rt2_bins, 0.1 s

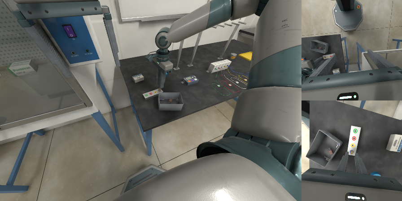R 546 -298 69, 0 0 -100, 100 4 0, 26. L 442 3 322, 0 0 -100, 0 100 0, 128. Camera 126 -35 480, 60 -28 -75, -43 -90 0

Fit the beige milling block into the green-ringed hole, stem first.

0 128 128 125 128 129 135 203 128 128 128 128 128 128 0
